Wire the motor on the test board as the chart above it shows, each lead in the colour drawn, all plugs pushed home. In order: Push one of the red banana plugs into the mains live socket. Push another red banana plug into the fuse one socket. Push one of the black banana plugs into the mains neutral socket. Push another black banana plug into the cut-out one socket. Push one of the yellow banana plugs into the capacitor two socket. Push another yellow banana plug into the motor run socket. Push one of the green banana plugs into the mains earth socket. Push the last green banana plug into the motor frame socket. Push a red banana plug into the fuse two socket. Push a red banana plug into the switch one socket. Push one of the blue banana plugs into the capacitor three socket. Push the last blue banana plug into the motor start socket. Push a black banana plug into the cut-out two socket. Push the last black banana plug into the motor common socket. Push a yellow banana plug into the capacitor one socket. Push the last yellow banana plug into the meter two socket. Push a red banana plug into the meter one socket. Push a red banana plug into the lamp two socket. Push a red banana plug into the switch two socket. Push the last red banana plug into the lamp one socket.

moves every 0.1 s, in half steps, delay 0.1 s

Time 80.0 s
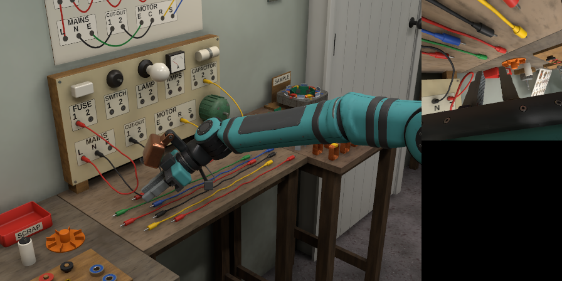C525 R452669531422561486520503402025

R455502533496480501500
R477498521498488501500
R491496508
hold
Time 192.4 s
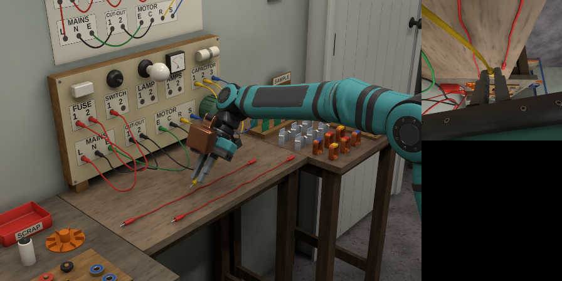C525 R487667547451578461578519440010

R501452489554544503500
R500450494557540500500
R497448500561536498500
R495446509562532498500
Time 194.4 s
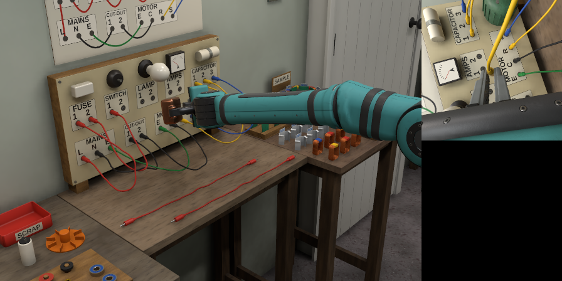C525 R484633605475525594507597476010

R485492617519522528500
R479494592516516521500
R483494558
R489494531506504506500
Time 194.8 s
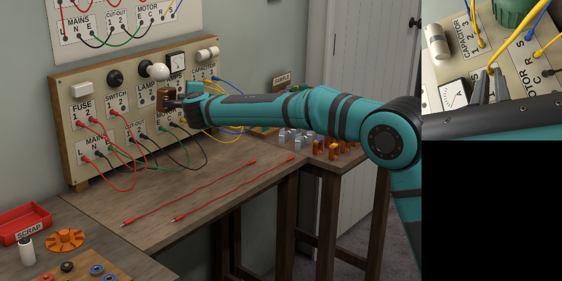C525 R481632624484512598489598486010

hold
hold
hold
hold
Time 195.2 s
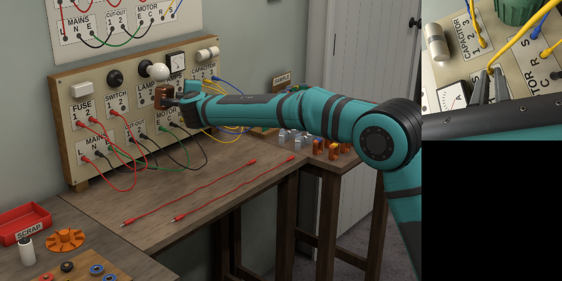C525 R480632627485510598488599488010

hold
R500498500
R497500503
R494500506
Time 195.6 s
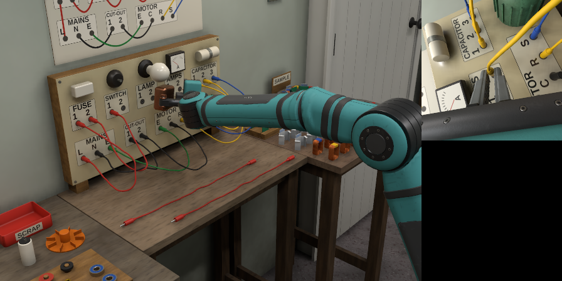C525 R480632627485510598488599488010

R493500507
R493496507
R493494507
R493494507
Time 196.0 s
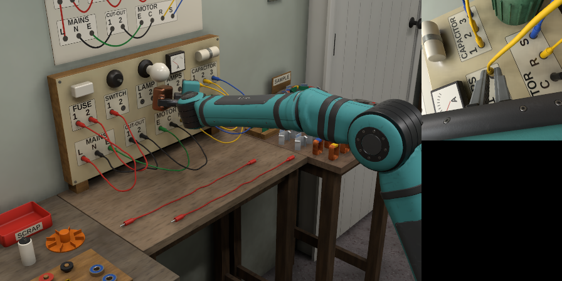C525 R478633629485510598488599488010

R491496506
R491498506
R490498507
R492498509500498500500
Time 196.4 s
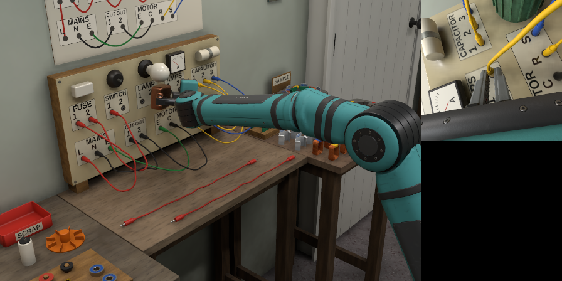C525 R477633630485510598488599488010

R490498510
R492498511500496500500
R492498511
R490498513
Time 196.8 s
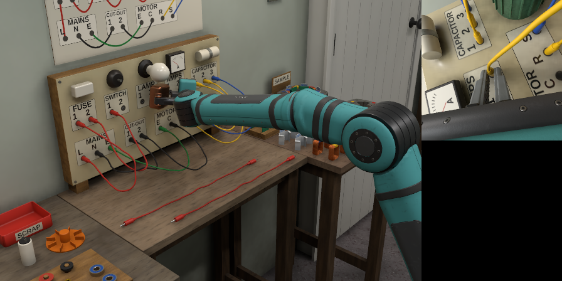C525 R476633631484510598488598488010

R490498513
R490498513
hold
R490498512
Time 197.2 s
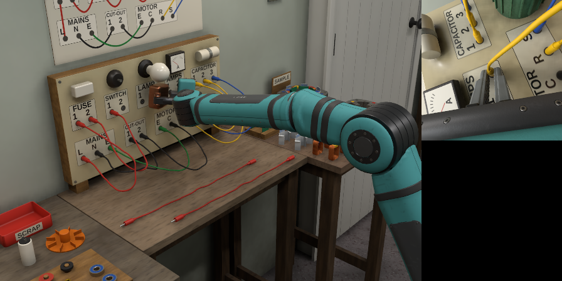C525 R475633631485511598488598487010

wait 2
R496498507
R500498500501498501500
R501498499
R501498499500500500510
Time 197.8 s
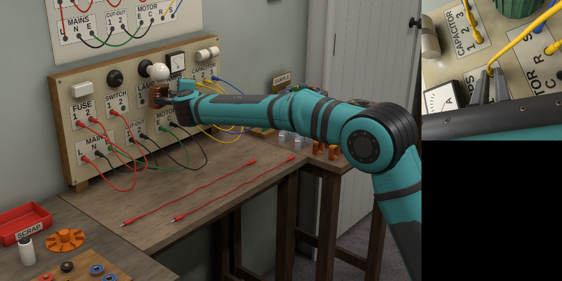C525 R475633631485510598488599488010

R500498500499500499509
hold
hold
hold
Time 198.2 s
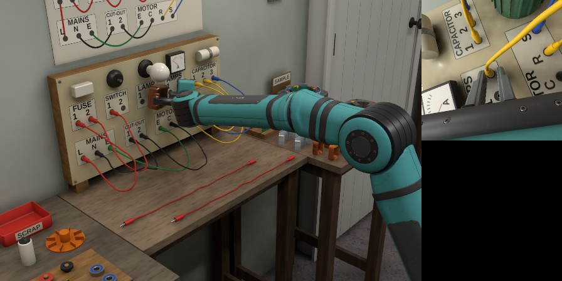C525 R475633632485511598488599488019

hold
hold
R502494490
R502492479501498501500
R500490453506498500500
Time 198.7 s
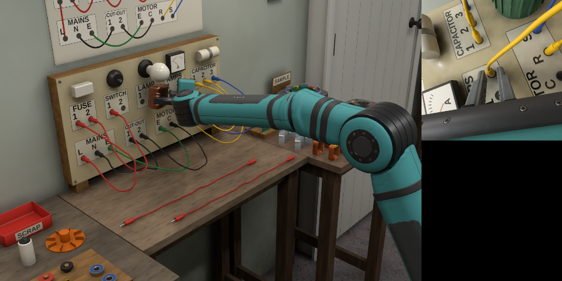C525 R475633631485511598488599487019

R496486429508498500500
R493482401511504503500
R498478387513510509500
R519480388508518523500
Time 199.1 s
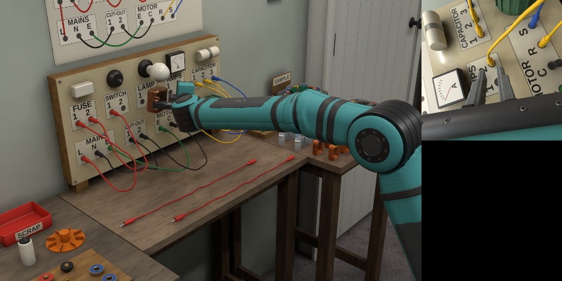C525 R475631622485507599488599491019

R544486402498526537500
R569490419489532549500
R582494430484534554500
R592500441483536556500
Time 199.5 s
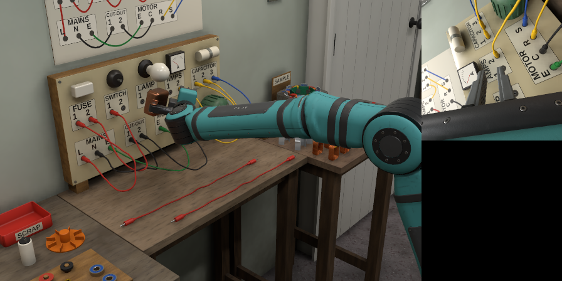C525 R480629604496504600470595495019

R594504448484534558500
R596510455487534559500
R594512458489534559500
R592518461490534560500
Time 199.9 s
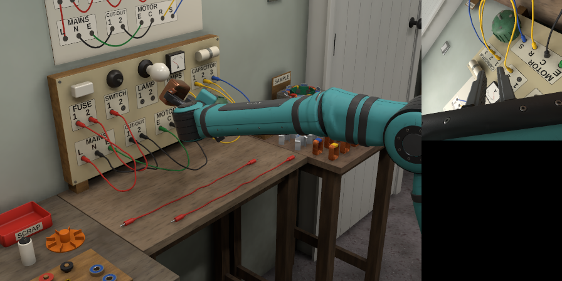C525 R495630595513514598439579496019

R591522466493536560500
R586530471495538560500
R581538478495540558500
R569552485495542555500
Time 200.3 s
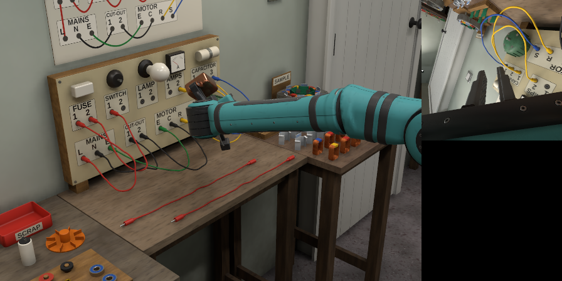C525 R510634590525526593416553508019

R562562493495544551500
R547574501493546548500
R534586510492548548500
R519598519491550545500
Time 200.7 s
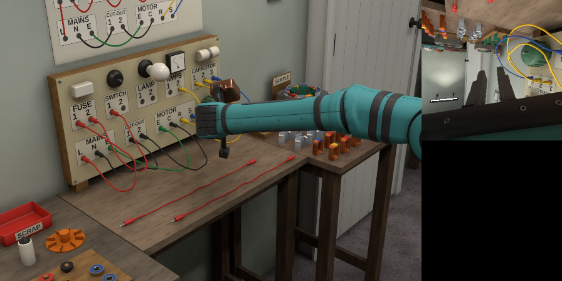C525 R521644588537538585408525529019

R508606527490550540500
R500600529489546534500
R496586525490538528500
R496560517493526519500
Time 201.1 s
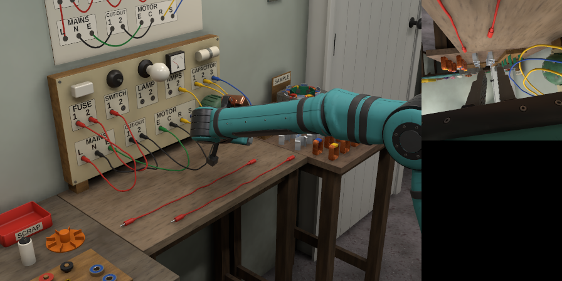C525 R523662593548553570416505554019

R497536510497514512500
R500514503
R500502500498502501500
hold
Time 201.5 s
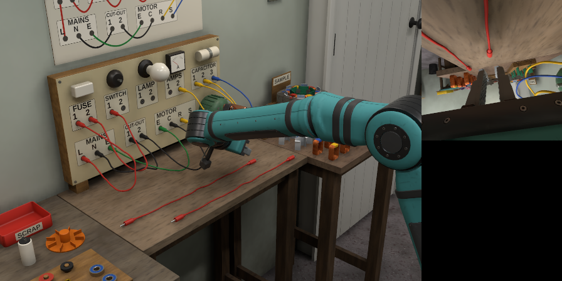C525 R523670595551560562423500564019

hold
hold
R503498500503498503500
R505502503505494506500
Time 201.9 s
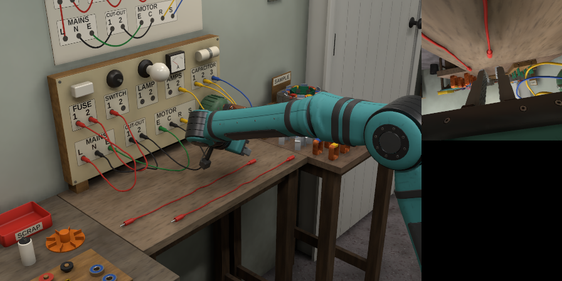C525 R523670595551560561423500564019

R516512513509488511500
R525524524510484512500
R528534529504494505500
R526538528495506494500
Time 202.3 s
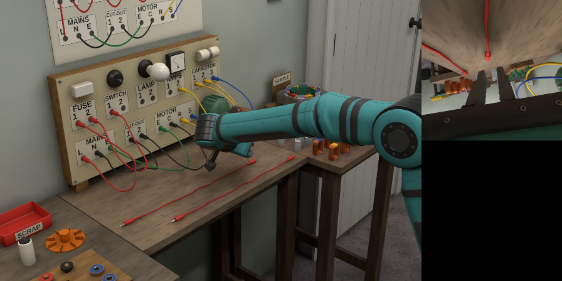C525 R525673598544560567419493559019

R517538520492514489500
R510536510493512490500
R507526502
R504514499
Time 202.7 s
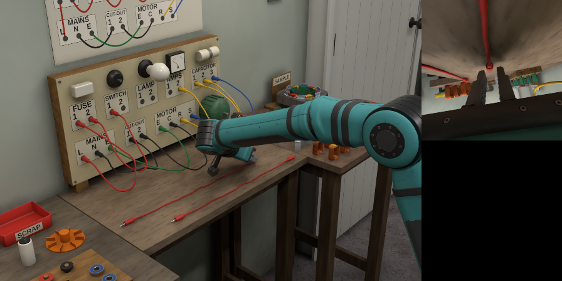C525 R528680602550560562423499563019

hold
R502500499
R500498497500500500481
hold
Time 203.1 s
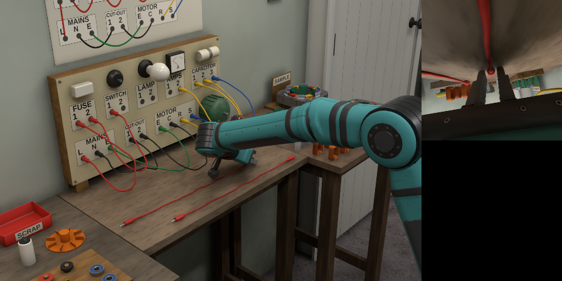C525 R528682602551560562423500564017

hold
hold
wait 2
R503488497
R505476496500498497500
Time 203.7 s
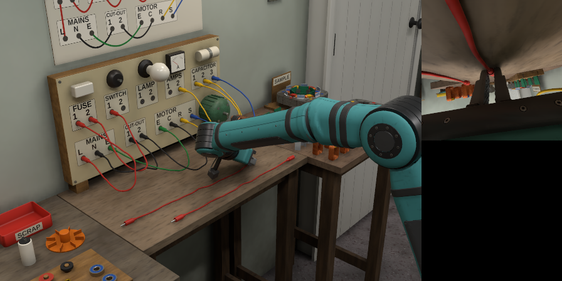C525 R528682602551560561423500564010

R512442490502490490500
R521410485502480480500
R528382477503470469500
R530370473504462462500
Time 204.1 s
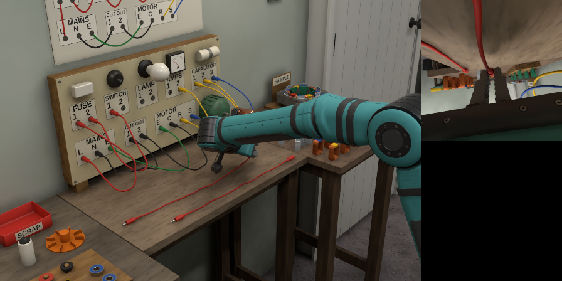C525 R530672601551556565419505558010

R521372471507458457500
R511378472508454455500
R495388473510454454500
R480396476510454454500
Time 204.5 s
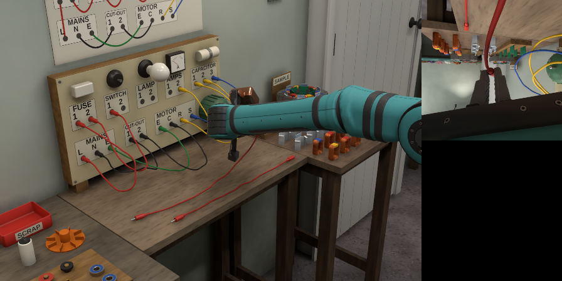C525 R533649596544540581410528535010

R457406478508454454500
R438418482508454453500
R415430485507454455500
R400442492507454454500
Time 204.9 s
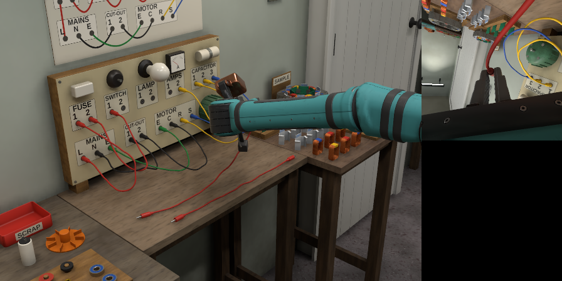C525 R526636593531527591414549515010

R386452497507456454500
R376462501508456453500
R372474507508458452500
R372482512509460450500
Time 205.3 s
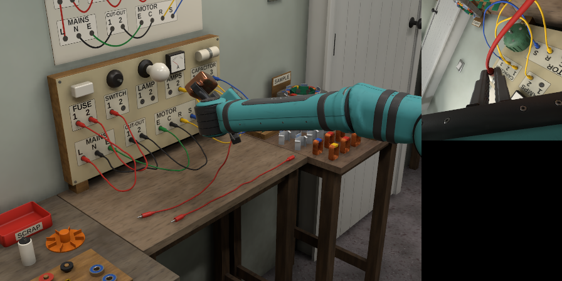C525 R507628593513518598429571497010

R378490522512464449500
R387498533512466447500
R405506545515470444500
R426512558518474443500
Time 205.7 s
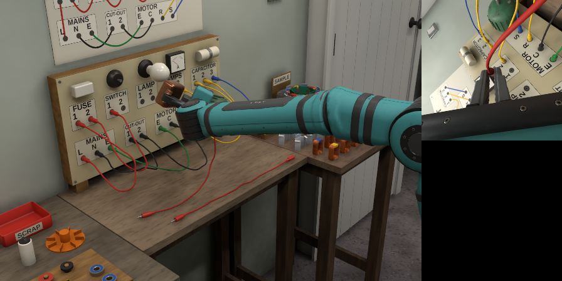C525 R486627597497510599456589490010

R450518576519478441500
R464522590520484443500
R473520590516490455500
R474514578512494470500
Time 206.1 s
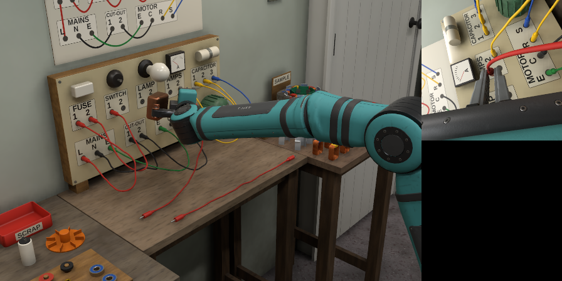C525 R477631610487502599490599497010

R479504550505498485500
R485500527
R494496507501500498500
hold
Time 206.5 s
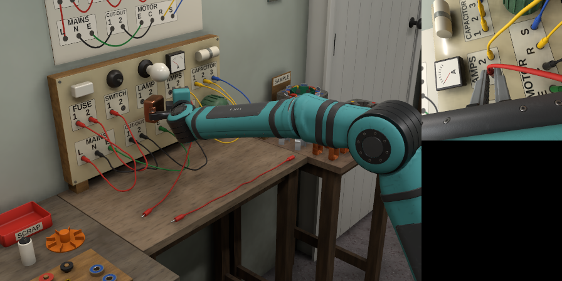C525 R473632619485500599500600500010

hold
R501496497
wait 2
R498496501
R498496504
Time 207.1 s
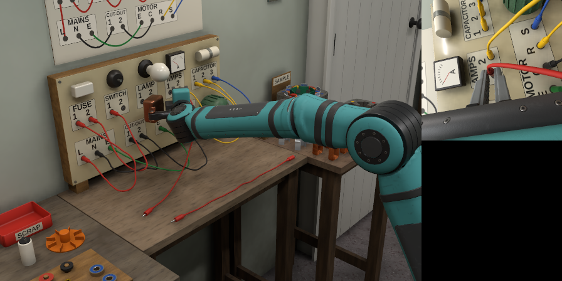C525 R473632619485500599500600500010

R495498507
R494496506
R492496506
R492494506
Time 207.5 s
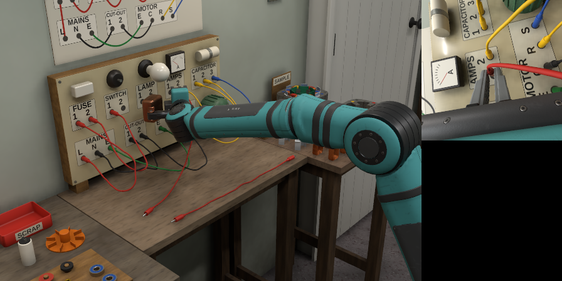C525 R472633621485500599500600500010

R492496506
R492498506
R492498506
R492496509
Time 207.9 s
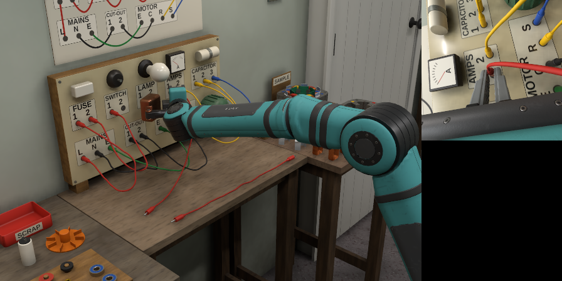C525 R470632622485500599500600500010

R492496510502498499500
R491496511
R490496510500496500500
R491496514
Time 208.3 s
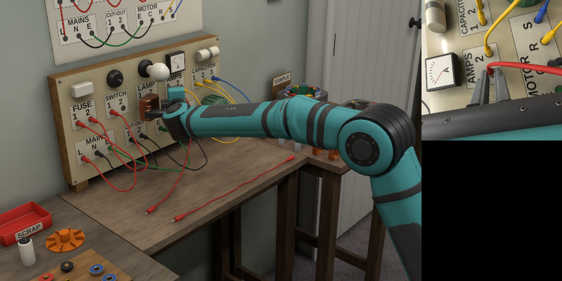C525 R469633623485500599500600500010

R489496515
R489496514502498500500
hold
hold
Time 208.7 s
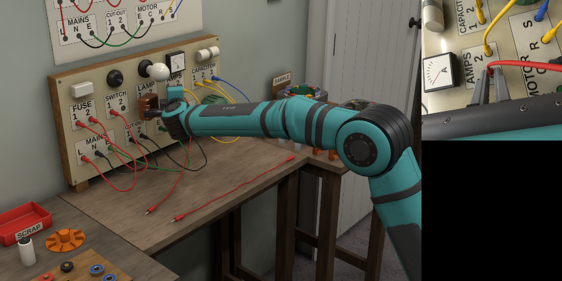C525 R469633624485501599500600499010

hold
R497496506502498500500
R500496500502500500500
R502496498
R502496498500500500510
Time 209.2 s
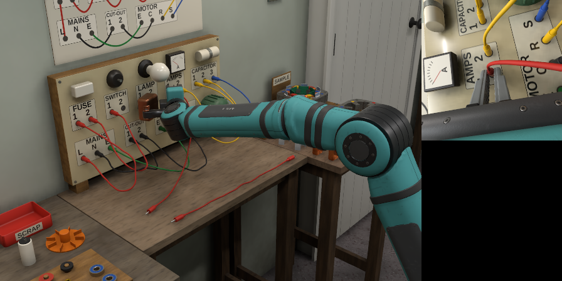C525 R469633624486500599500600500010

R502496498500498500509
hold
R502494496
R501496497500500500500
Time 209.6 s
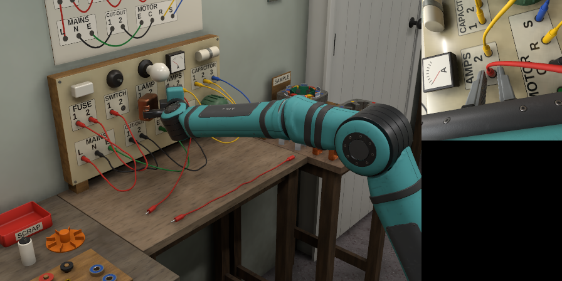C525 R469633624485500599500600500019

R502496498
hold
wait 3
R502496490
R503496480499500501500
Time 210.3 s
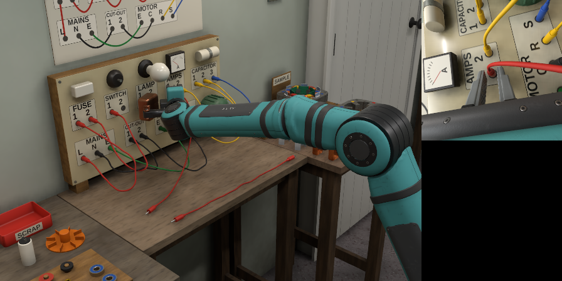C525 R469633624485500599500600500019

R508494456492496503500
R514490431482492504500
R520486403470486506500
R527484389461484509500
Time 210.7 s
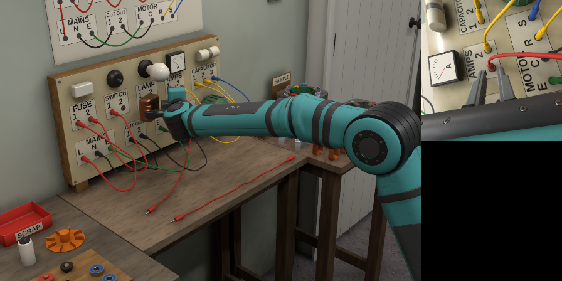C525 R470632617483505598499600494019

R527486387453482509500
R526488391451480510500
R522494398450480507500
R522496404453480507500
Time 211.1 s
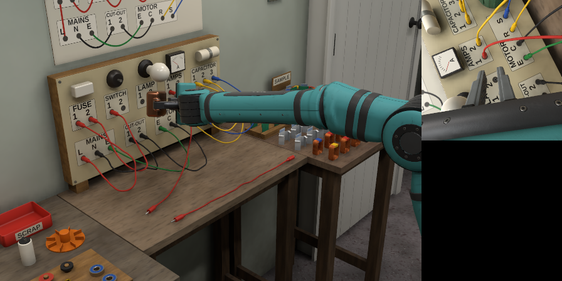C525 R474630598472529591495595468019

R518500405452482506500
R517502406452482505500
R516510402452480504500
R516516401450478503506
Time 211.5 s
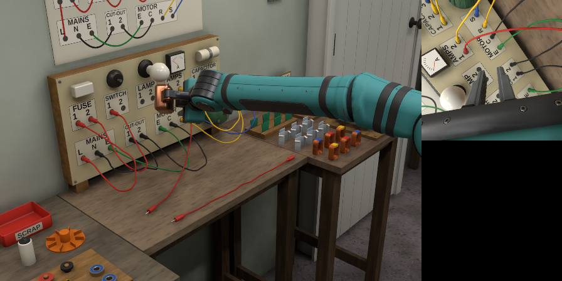C525 R477631583461551577497583444019

R514528395448476504500
R511540392448472504500
R506554392450468505500
R501566394452466506500
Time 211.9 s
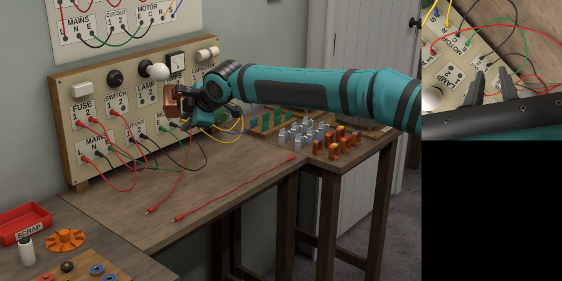C525 R480636565450569553505563423025

R497578401451462508500
R492586408452460510500
R487590419454456510500
R483594427455454511500
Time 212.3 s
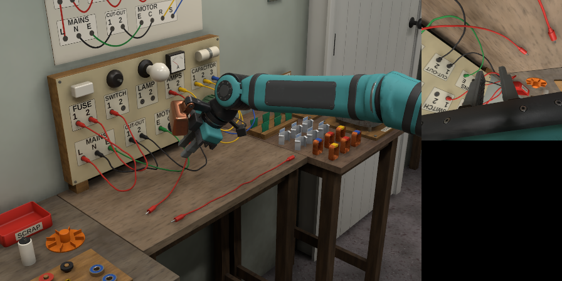C525 R479649549439576521521541411025

R477590440454452511500
R470582457455452510500
R466562478453452510500
R460544495454454510500
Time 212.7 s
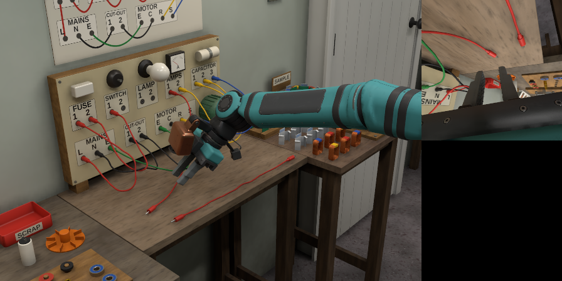C525 R474664539433573484543521412025

R462524511458460507500
R464512520465466504500
R473502518476476503500
R482498514486486502500
